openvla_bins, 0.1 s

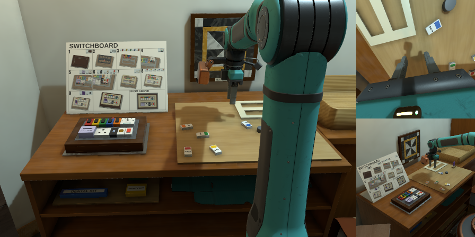R 203 -77 1119, 0 89 45, 3 45 -89, 44. Camera 1318, -1 -89 -46

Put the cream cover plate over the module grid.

145 125 135 128 128 128 102
